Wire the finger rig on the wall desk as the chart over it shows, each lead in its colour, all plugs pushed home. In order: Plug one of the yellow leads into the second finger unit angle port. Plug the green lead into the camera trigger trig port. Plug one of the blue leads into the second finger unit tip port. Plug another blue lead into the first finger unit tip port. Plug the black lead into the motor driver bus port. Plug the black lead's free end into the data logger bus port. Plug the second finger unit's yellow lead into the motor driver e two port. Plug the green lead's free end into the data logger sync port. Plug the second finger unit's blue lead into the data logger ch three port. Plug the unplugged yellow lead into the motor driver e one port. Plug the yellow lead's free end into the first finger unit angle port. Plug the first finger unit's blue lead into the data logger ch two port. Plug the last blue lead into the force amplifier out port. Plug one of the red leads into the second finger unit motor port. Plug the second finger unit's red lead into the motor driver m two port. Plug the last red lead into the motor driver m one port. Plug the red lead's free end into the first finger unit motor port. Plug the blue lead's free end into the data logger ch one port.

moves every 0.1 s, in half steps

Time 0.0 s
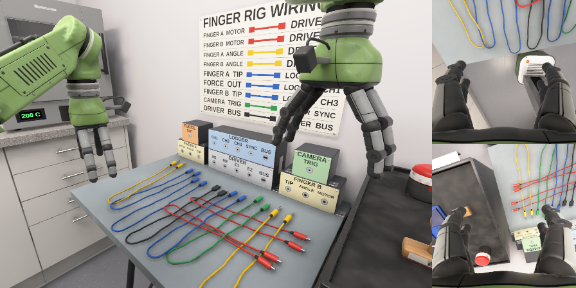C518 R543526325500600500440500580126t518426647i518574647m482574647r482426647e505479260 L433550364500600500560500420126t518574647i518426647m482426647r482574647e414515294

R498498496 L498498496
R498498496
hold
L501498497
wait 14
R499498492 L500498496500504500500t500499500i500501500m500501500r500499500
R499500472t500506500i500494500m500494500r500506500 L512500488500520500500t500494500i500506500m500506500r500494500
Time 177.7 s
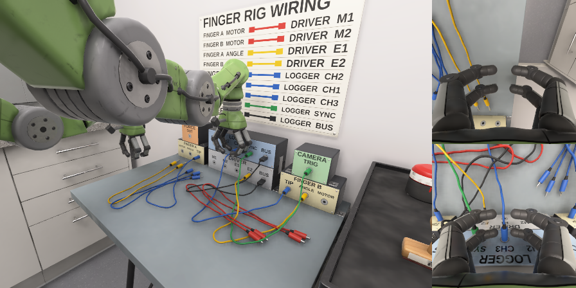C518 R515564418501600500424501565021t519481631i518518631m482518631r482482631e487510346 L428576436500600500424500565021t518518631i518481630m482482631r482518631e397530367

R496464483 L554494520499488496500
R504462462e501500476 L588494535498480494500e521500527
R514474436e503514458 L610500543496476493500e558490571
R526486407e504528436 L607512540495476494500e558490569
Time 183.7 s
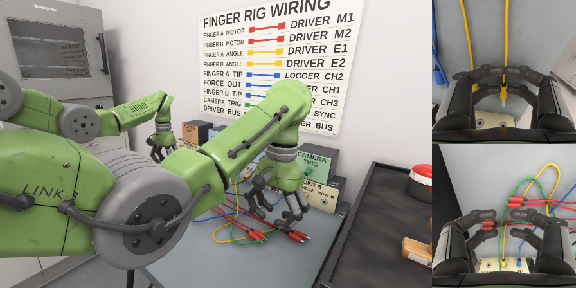C518 R535576349500600500424500565021t519482631i518518631m482518631r482482631e480532297 L452588448500600500411499546000t519507630i518495630m482489629r482511629e411531382

L522444473500504500500
L544446447500508500500m500525483
L564452427500510500500t500482486r500475482
L576462414500512500500
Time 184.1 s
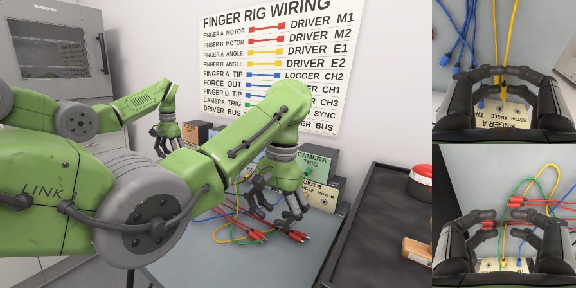C518 R535576349500600500424500565021t519482631i518518631m482518631r482482631e480532297 L461578439500600501413500550000t519507631i518495630m482489629r482511629e414529378

L581464410497512500500
L583466409497512500500i500526478
L581466410499512498500
L581470410499512498500
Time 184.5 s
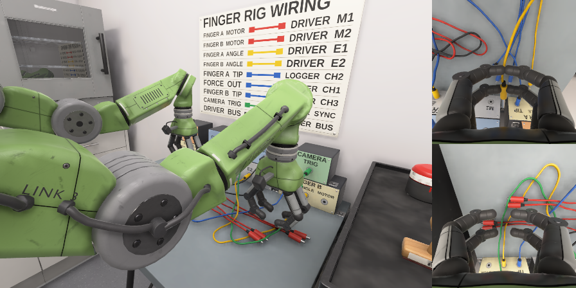C518 R535576349500600500424500565021t519482631i518518631m482518631r482482631e481532297 L478571420500600501418500557000t519507631i518495631m482489629r482511629e420527372

L579480411499512498500
L573514417497510500500
L565548429498510501500
L556574452499508498500
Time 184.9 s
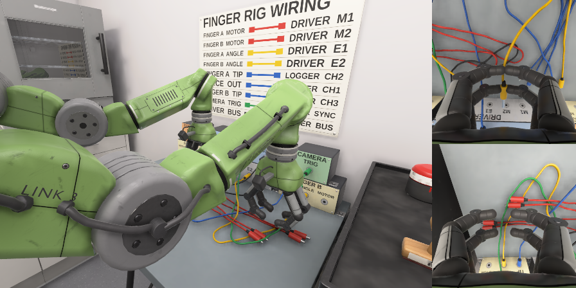C518 R535576349500600500424500565021t519482631i518518631m482518631r482482631e480532297 L492571405500600500422500562000t519507631i518495631m482489629r482511629e428527367

L550580478
L546560511500502497500
L544530536
L540510547
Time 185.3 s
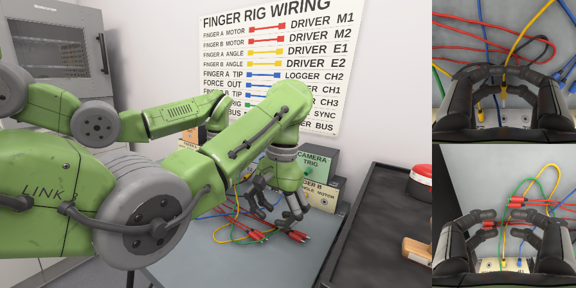C518 R535576349500600500424500565021t519482631i518518631m482518631r482482631e480532297 L504585404499600500424499565000t519507631i518495631m482489629r482511629e436527369

L533504542
L519500528
hold
L497498503
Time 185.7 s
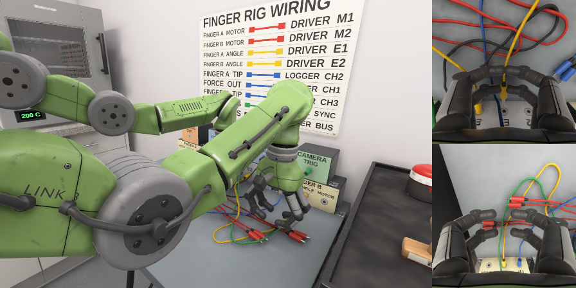C518 R535576349500600500424500565021t519482631i518518631m482518631r482482631e480532297 L509586410500600500424500565000t519507631i518495631m482489629r482511629e441522373

R496498498
hold
hold
hold
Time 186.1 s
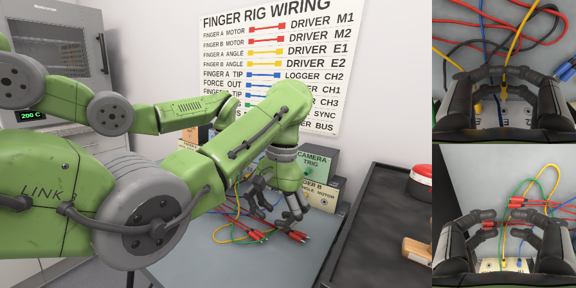C518 R535576349500600500424500565021t519482631i518518631m482518631r482482631e480532297 L509586410500600500424500565000t519507631i518495631m482489629r482511629e440522373

L501498504
L504496507
L503496510
L503500510
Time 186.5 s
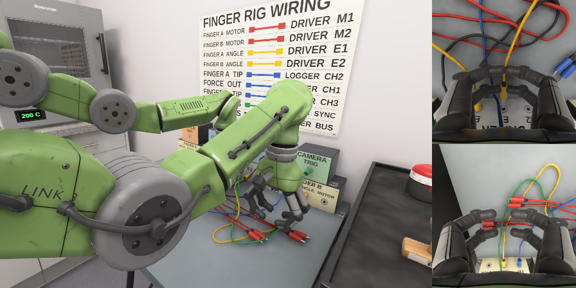C518 R535576349500600500424500565021t519482631i518518631m482518631r482482631e480532297 L510586412500600500424500565000t519507631i518495631m482489629r482511629e442521374

L505500509500500497500
L506500508
L505500509
L505498509
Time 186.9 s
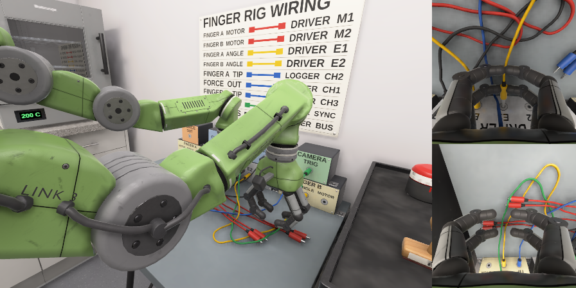C518 R535576349500600500424500565021t519482631i518518631m482518631r482482631e480532297 L511587413501600500424501565000t519507631i518495631m482489629r482511629e443520375

L505498509500500500500
L505496509
L505498509
L508496512
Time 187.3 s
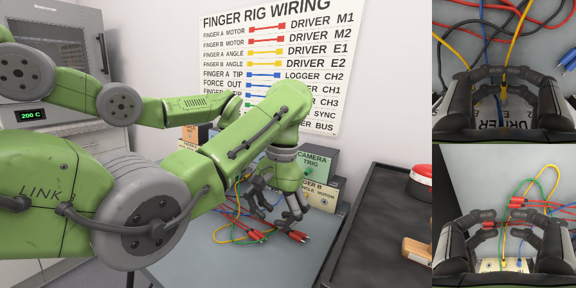C518 R535576349500600500424500565021t519482631i518518631m482518631r482482631e480532297 L512586415501600500424501565000t519507631i518495631m482489629r482511629e444518376

L508498512
L508498512
L508496512
L509496513
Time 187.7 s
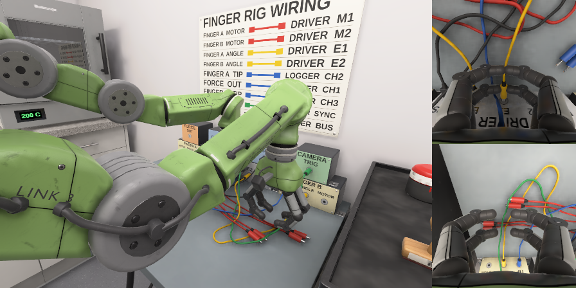C518 R535576349500600500424500565021t519482631i518518631m482518631r482482631e480532297 L514586416502600501424501565000t519507631i518495631m482489629r482511629e446516377

L510494518
L511492519m500525482
L514492522
L518492524
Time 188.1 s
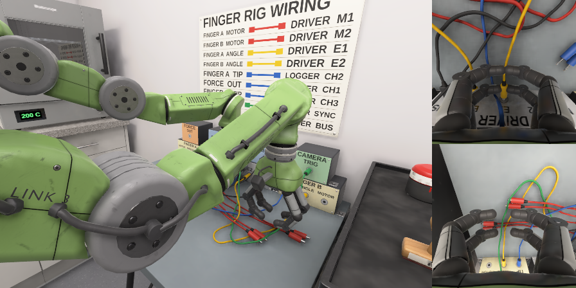C518 R534576348500600501424500565021t519482631i518518631m482518631r482482631e481532297 L514586417502600502424501565000t519507631i518495631m482490630r482511630e447514378

L500502503498500501500
Lr500474481
hold
hold
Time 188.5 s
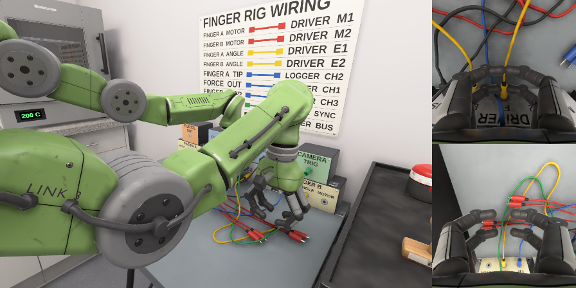C518 R535576349500600500424500565021t519482631i518518631m482518631r482482631e481532298 L515586417503600502424501565000t519507631i518495631m482490630r482511630e446516378

hold
hold
L497500500495500504500
L500500503
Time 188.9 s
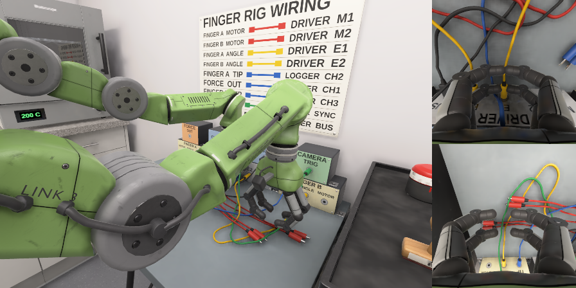C518 R535576349500600500424500565021t519482631i518518631m482518631r482482631e480532297 L515586417502600501424501565000t519507631i518495631m482490630r482511630e447514378

L501498507
L503498510500500503500
L509498513
L510496515
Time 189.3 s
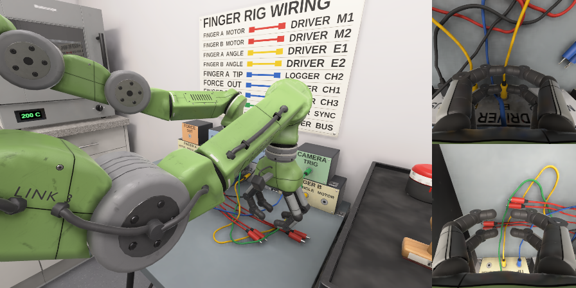C518 R534576348500600500424500565021t519482631i518518631m482518631r482482631e480532297 L515586418500600501424500565000t519507631i518495631m482490630r482511630e449511380

L510496518
L511494519
L510494518498502501500
hold
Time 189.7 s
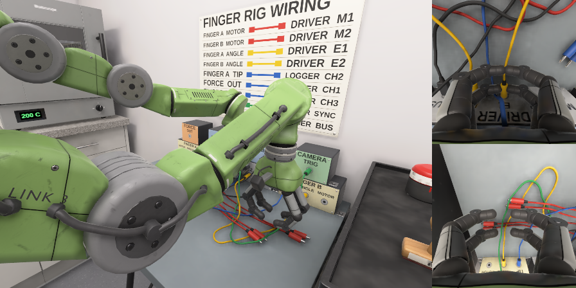C518 R534576348500600501424500565021t519482631i518518631m482518631r482482631e481532297 L516586418500600501424500565000t519507631i518495631m482490630r482511630e451508381

hold
hold
L500494506
L490494495
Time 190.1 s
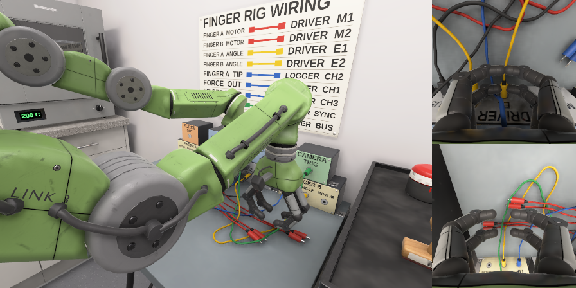C518 R535576349500600500424500565021t519482631i518518631m482518631r482482631e481532297 L516585418501600501424500565000t519507631i518495631m482490630r482511630e450509380

L489496493497500503500t500488490i500518485m500518487r500481486
Lt500501497i500502496m500504496r500495496
Lt500510500i500489500m500494500r500505500
Lt500511500i500486500m500492500r500507500
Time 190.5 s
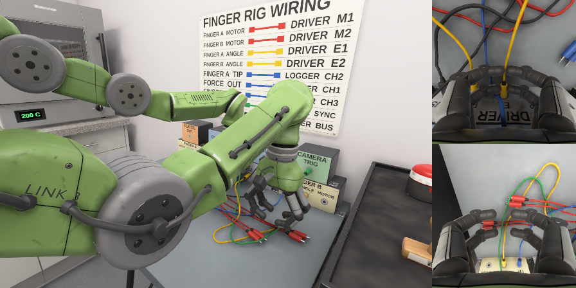C518 R535576349500600500424500565021t519482631i518518631m482518631r482482631e480532297 L515585418500600500424500565006t519512630i518491629m482487629r482513630e448512379

Lt500511501i500485501m500492501r500507500
Lt500504500i500493500m500493501
Li500499500r500501500
Lt500499500m500497501
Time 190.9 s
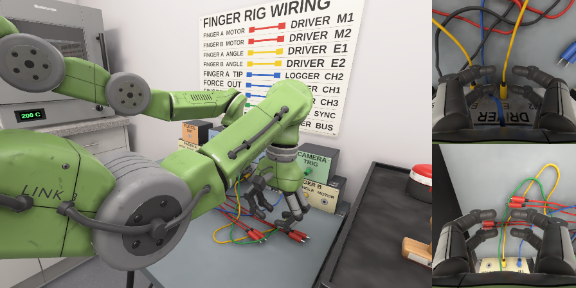C518 R535576349500600500424500565021t519482631i518518631m482518631r482482631e480532297 L515585418499600500424500565022t519519630i518481630m482480630r482519630e448512379

hold
Lm500500501
hold
Lm500501500
L496498498m500502500
L487490488
L476482475m500502499
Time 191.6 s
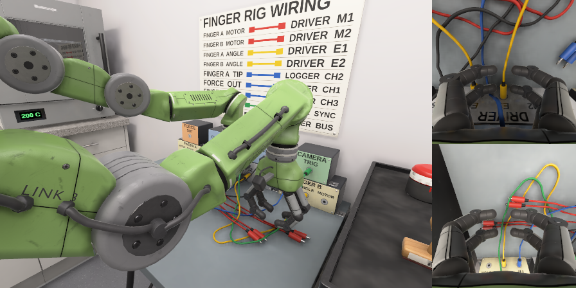C518 R535576349500600500424500565021t519482631i518518631m482518631r482482631e480532297 L514584417499600500424499565021t519519630i518482630m482481631r482518630e447513379

L467482465
L462486459
L461492454
L462496456
